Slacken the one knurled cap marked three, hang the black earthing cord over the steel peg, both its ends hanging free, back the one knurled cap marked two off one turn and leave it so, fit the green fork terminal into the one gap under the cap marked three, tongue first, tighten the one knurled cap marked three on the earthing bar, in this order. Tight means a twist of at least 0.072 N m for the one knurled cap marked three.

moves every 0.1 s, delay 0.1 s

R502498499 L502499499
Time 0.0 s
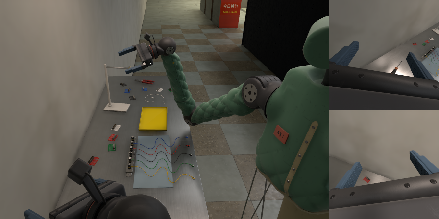C530 R448597531407528475465458583110e540695580 L448595335427537557565512575110e573663276

B497499495
B488498483
B477497467
B468495453
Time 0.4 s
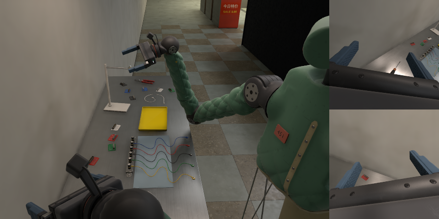C530 R454597539406528478468458585110e546695583 L447596343430538560568512572110e571663278

R506497504 L506494504 B461494442
B456494436
B454494433
B456494436
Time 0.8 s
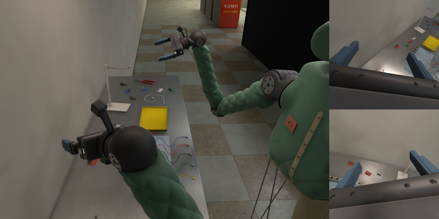C530 R491597580404527495483458589110e585695605 L450594389441538571580513559110e559663300

B461494442
B470495455
B480497471
B491499487
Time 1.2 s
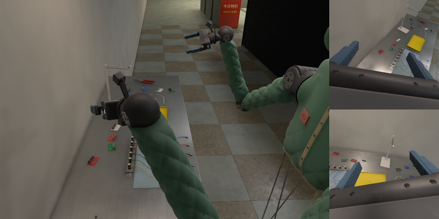C530 R528597609404527510497458591110e627694620 L457594425453538580588513546110e552663323

hold
hold
hold
hold
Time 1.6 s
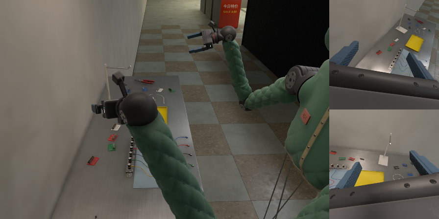C530 R529597610405528511498458591110e634694621 L456596427454538580588512545110e551663327

hold
hold
hold
hold
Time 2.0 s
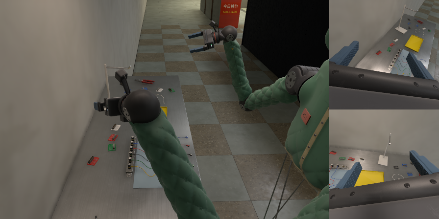C530 R531597610405528511498458591110e634695621 L458594428454538580588512545110e551663327

hold
R496501488499500496500 L500506492499498499500
R489505476498499492500 L498514484499495498500
R482507464497498487500 L496521476499493496500
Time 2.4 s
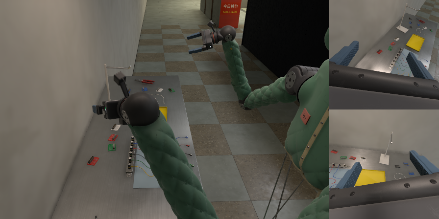C530 R528598607406532511496459591110e633693622 L457597426452539579587512547110e552663326

R477511456495498484500 L495526473498493495500
R475514452495499483500 L494528472497492496500
R475517453495499482495 L493527473498492496500
R477517457496499483500e475449518 L494525474498493496500
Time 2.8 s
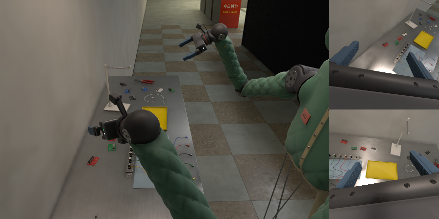C530 R517604588416553506486467593110e628675633 L454609415446544572582508556110e558666319

R479517462496499486491e476456512 L496523476498493496500
R481516465496499488500e483451513 L497521478498494496500
R484515471497500490500e484457509 L497517481498495497500
R486515475497500491500e472482496 L497515482498495497500
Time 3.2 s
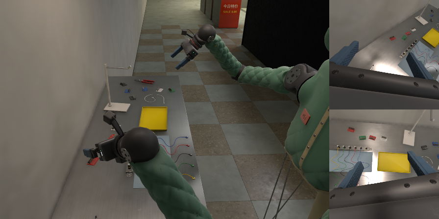C530 R508612573429570503480476595101e620652640 L451619405443550565577505564110e564669313

R483518472497500490495 L497518481499494497500
R478524466497500488500 L495523477498493496500
R475529461497501487494e447508475 L494527472498492496500
R475531461497502487500e455497479 L494527471498492496500
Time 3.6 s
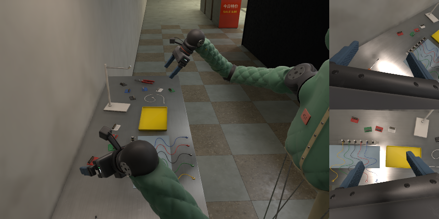C530 R499622560441581500477484596089e604650635 L449628396440555558571503571110e568670309

R477531464497502488493e461499480 L496526472498492495500
R478534467498502489500e465498481 L496525473497492495500
R477537469498503490491e465506477 L496526473497492496500
R477537471499503491500e466508475 L495528473498492496500
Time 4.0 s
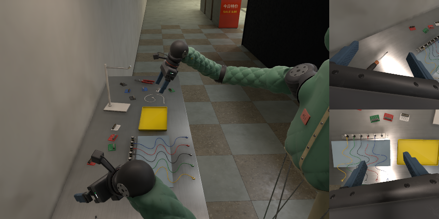C530 R487638545457590499479491597074e588649628 L446641385437561549562501579110e574672305

R477539472499503491491e470506477 L495525475498493496500
R477540474499504491500e471510475 L496519480498494496500
R478540475499504492491 L499512487499496498500
R478541475499504492500 L500505494
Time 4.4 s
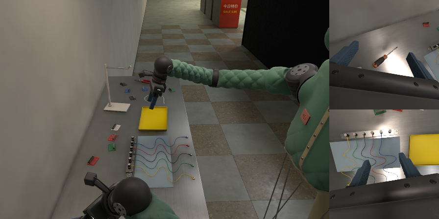C530 R477656533471596500483495598056e576651619 L443651375437566541554500584110e578673302

R477540474500504492491e471512469 L501499498
R477541474500503492500e472504472
R477540475499504492492e473507469
R478540476499504492500
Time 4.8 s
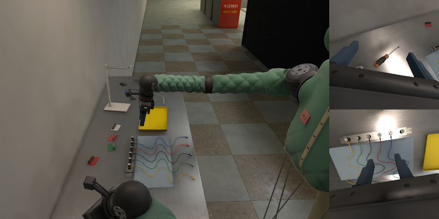C530 R466674522483599500488498599039e564656607 L443652374436566540553500585110e579673301

R479539475500503492491
R478540475500504492500
R480535478500504493496
R486525484499502495500
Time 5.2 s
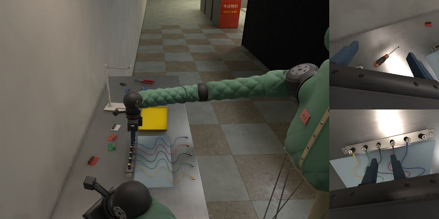C530 R456692511496600501494499600026e555662593 L443652374436566540553500585110e579673301

R492514491499501498500
R498505497500501500500
hold
hold
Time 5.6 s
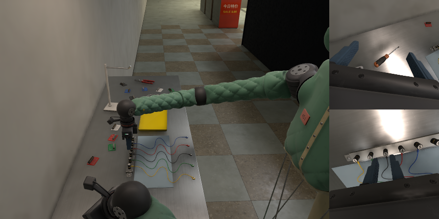C530 R453698507500600500496500600026e551665586 L443652374436566540553500585110e579673301

hold
hold
hold
R501498502 L502497502
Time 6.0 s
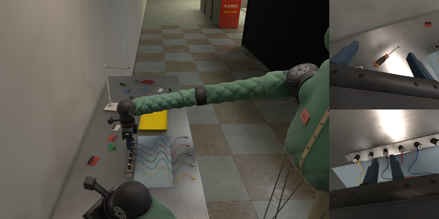C530 R453698507500600500496500600026e551665586 L443652374436566540553500585110e579673301

R502497502
L502497502
hold
hold
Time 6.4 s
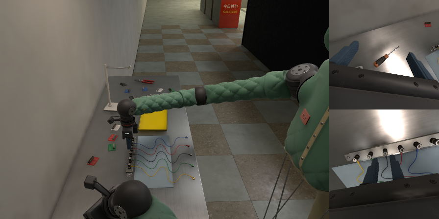C530 R453698508500600500496500600026e551664586 L443652374436566540553500585110e579673301

R501507501500519500500
R502515502500539500500
R503520502500546499500
R502519502500546500500e504524485
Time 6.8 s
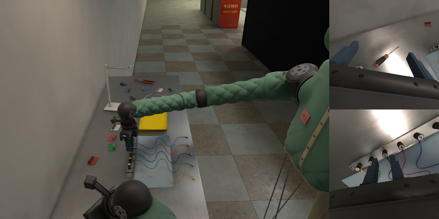C530 R453702508500600500532500595026e552668585 L443652374436566540553500585110e579673301

R502517502500547500500
R502510501500545500500
R501504500500546501500e499511488
R501501500500546501500e497502494
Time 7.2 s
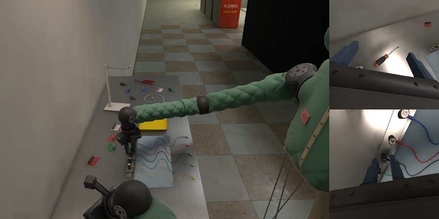C530 R453709508500600500585500552026e555677581 L443652374436566540553500585110e579673301

R501498501500546500500
R501498501500542500500
R501499501500527500500
R501499501500509500500
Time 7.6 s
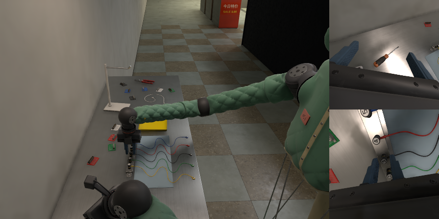C530 R453709508500600500600500490026e555680580 L443652374436566540553500585110e579673301

hold
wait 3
R501499501500500500474
hold
hold
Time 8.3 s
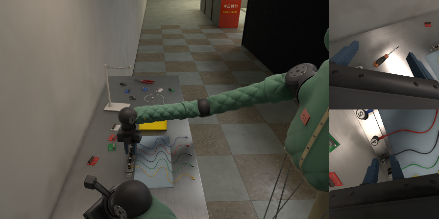C530 R453709508500600500599500487026e556680579 L443652374436566540553500585110e579673301

hold
R501498500500488500500
R501498500500466500500
R501498500500450500500
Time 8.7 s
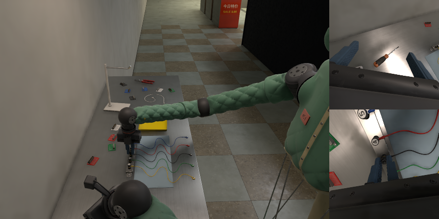C530 R453709508500600500600500494012e555680580 L443652374436566540553500585110e579673301

R502498501500446500500
R502498501500445500500
R502498500500445500500
R502498500500446500500
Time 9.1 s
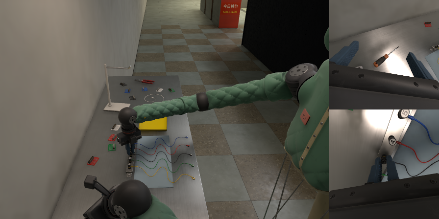C530 R453709508500600500581500558012e554672584 L443652374436566540553500585110e579673301

R501498500500446500500
R502498500500445500500
R502498500500445500500e493490498
R502498500500445500500
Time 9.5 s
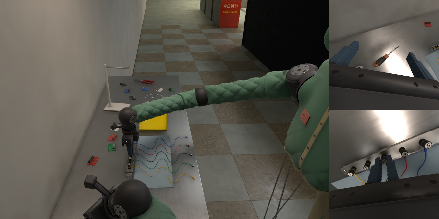C530 R453709508500600500504500600012e552665588 L443652374436566540553500585110e579673301

R502498500500446500500
R502498500500445500500
R502498500500446499500
R502498500500446499500
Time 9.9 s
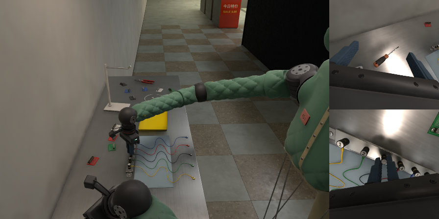C530 R453709508500600500436500577012e551660590 L443652374436566540553500585110e579673301

R501498500500446500500
R501498500500445500500
R502498500500445500500
R501498500500446500500
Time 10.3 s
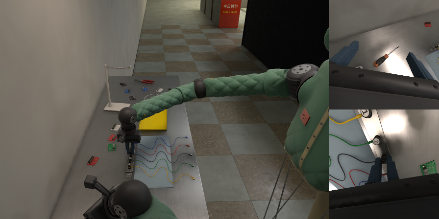C530 R453709508500600500400500495012e550655591 L443652374436566540553500585110e579673301

R501498500500446500500
R501498500500445500500
R501498500500445500500
R501498500500446500500
